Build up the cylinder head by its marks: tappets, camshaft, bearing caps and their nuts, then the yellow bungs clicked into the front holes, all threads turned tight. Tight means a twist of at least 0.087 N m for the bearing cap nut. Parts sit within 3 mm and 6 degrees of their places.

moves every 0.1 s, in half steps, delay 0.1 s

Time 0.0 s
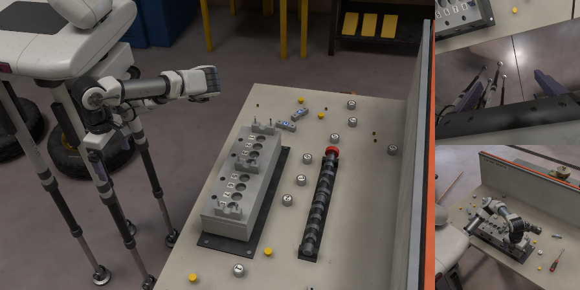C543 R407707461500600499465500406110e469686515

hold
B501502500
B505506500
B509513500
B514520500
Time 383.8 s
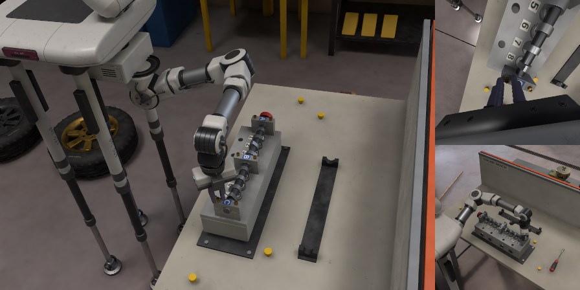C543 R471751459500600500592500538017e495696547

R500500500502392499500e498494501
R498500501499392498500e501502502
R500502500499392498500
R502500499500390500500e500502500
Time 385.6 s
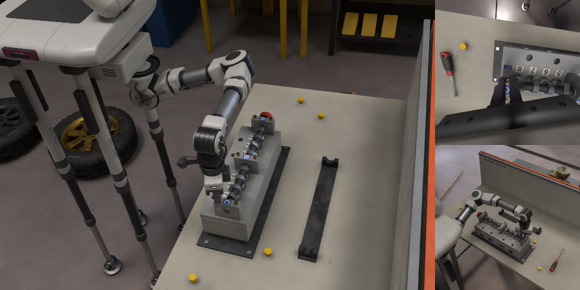C543 R471751459500600500500500600009e495698547

R500500500500608500500e507532493
R500500500501606502500
R500500500501606502500
R500500500499606503500
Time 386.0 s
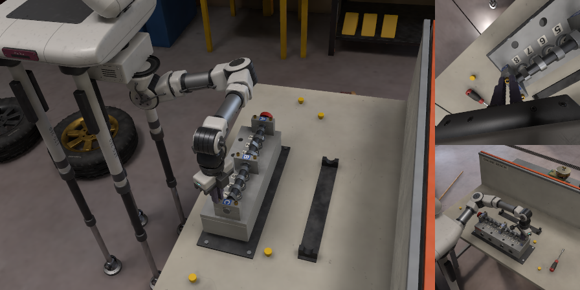C543 R471751459500600500578500563009e497704546

R501500502498606501500
R501500502498608501500
R501500502500608500500e499496498
R501500502500606500500
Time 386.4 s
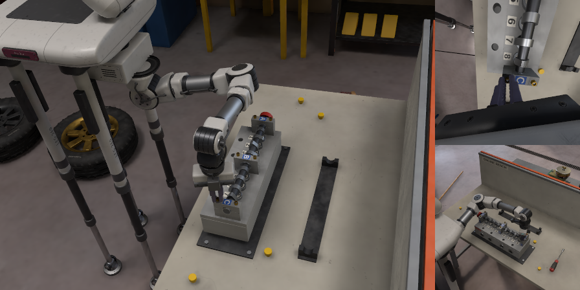C543 R471751459500600500599500489009e498709545

R503500501500606500500
R503500501500608500500
R503500501500608500500e497488499
R503500501500606500500e497482502
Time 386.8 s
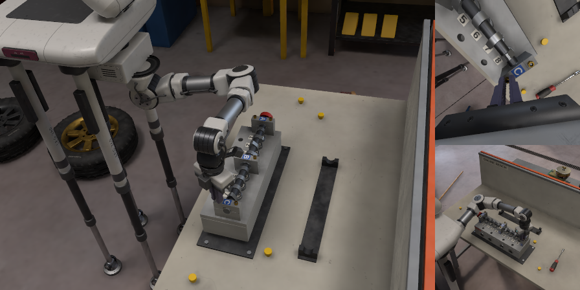C543 R471751459500600500562500422009e498710545

R503500501500606500500
R503500501500606500500
R503500501500602500500e498490501
R503500501500582500500
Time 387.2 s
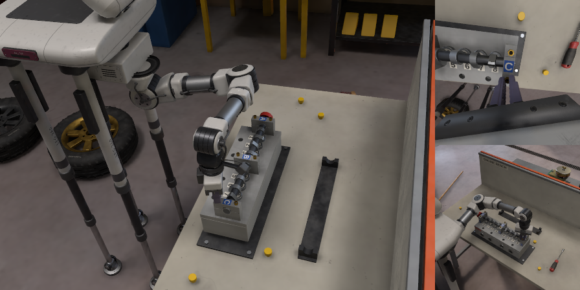C543 R471751459500600500488500401009e498709545

R503500501500560500500e498492501
R503500501500548500500
R502500499500546500500
R502500499500546500500
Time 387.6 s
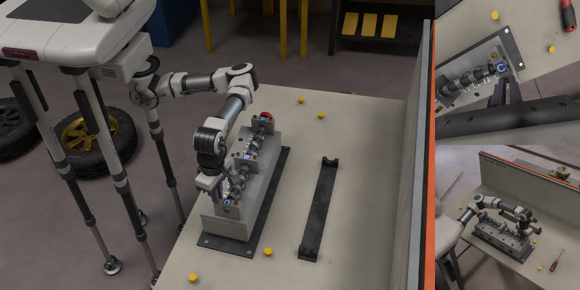C543 R471751459500600500442500419009e498708545

R502500499500546500500
R502500499500546500500
R502500499500544500500e499494503
R500500500500488500500e500498500
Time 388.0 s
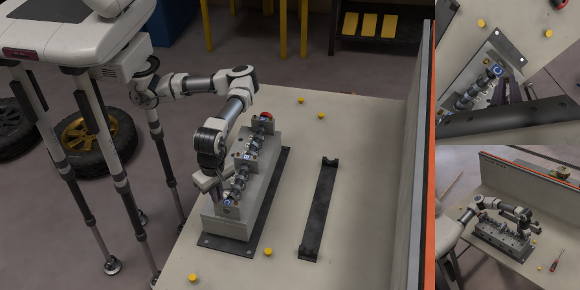C543 R471751459500600500418500442009e498709545

hold
hold
hold
hold
